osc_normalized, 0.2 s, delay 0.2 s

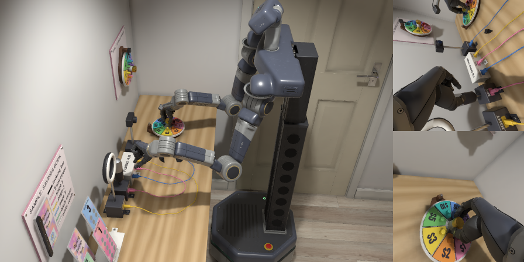R 512 -127 870, 1 0 -100, 64 -77 1, 25, tips 13 27 124, 24 65 124, 6 70 125, -10 43 56, -22 42 51. L 580 346 992, 62 16 -77, -26 97 0, 8, tips 15 -30 124, 15 -63 126, 7 -44 74, -10 -40 66, -22 -40 59. Base. Camera 242 1578 2148, 5 -79 -62, -100 -7 1

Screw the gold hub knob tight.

[0.000, 0.002, 0.005, 0.006, 0.006, 0.017, 0.14, 0.007, -0.031, 0.003, -0.002, 0.040, 0.004, 0.000, 0.024, 0.003, 0.001, -0.011, 0.026, 0.001, -0.009, 0.019, 0.000, 0.000, 0.000, 0.000, 0.000, 0.000, 0.83, 0.000, 0.000, 0.000, 0.000, 0.000, 0.000, 0.000, 0.000, 0.000, 0.000, 0.000, 0.000, 0.000, 0.000, 0.000, 0.000, 0.000, 0.000]
